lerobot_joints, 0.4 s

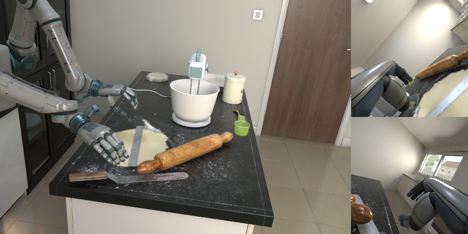R joints 119 10 47 90 19 70 -64, 702 4 113, 59 12 -80, 78 -33 53, 48, tips 15 16 122, 21 79 123, 5 79 123, -13 80 119, -28 81 107. L joints 160 -5 -3 136 8 60 -25, 550 285 127, 56 28 -78, -75 -24 -62, 36, tips 15 -22 122, 21 -73 123, 4 -73 123, -13 -74 120, -27 -76 108. Torso joints 816. Camera 1179 -668 616, -38 83 -41, 89 44 8
{"right_j1.pos": 119.3, "right_j2.pos": 9.8, "right_j3.pos": 47.1, "right_j4.pos": 90.5, "right_j5.pos": 18.8, "right_j6.pos": 70.1, "right_j7.pos": -64.3, "right_grip.pos": 51, "right_thumb_x.pos": 15.2, "right_thumb_y.pos": 16.3, "right_thumb_z.pos": 122.3, "right_index_x.pos": 20.8, "right_index_y.pos": 79.4, "right_index_z.pos": 123.2, "right_middle_x.pos": 4.5, "right_middle_y.pos": 78.8, "right_middle_z.pos": 122.6, "right_ring_x.pos": -12.6, "right_ring_y.pos": 79.6, "right_ring_z.pos": 119.3, "right_little_x.pos": -27.6, "right_little_y.pos": 80.6, "right_little_z.pos": 106.7, "left_j1.pos": 159.8, "left_j2.pos": -4.9, "left_j3.pos": -3.4, "left_j4.pos": 136.3, "left_j5.pos": 7.6, "left_j6.pos": 60.0, "left_j7.pos": -24.7, "left_grip.pos": 39, "left_thumb_x.pos": 14.8, "left_thumb_y.pos": -21.6, "left_thumb_z.pos": 122.3, "left_index_x.pos": 20.7, "left_index_y.pos": -72.6, "left_index_z.pos": 123.2, "left_middle_x.pos": 4.3, "left_middle_y.pos": -72.9, "left_middle_z.pos": 122.7, "left_ring_x.pos": -13.1, "left_ring_y.pos": -73.7, "left_ring_z.pos": 119.8, "left_little_x.pos": -27.4, "left_little_y.pos": -75.6, "left_little_z.pos": 107.5, "t1.pos": 816.0}

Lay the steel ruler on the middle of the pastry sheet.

{"done": true}
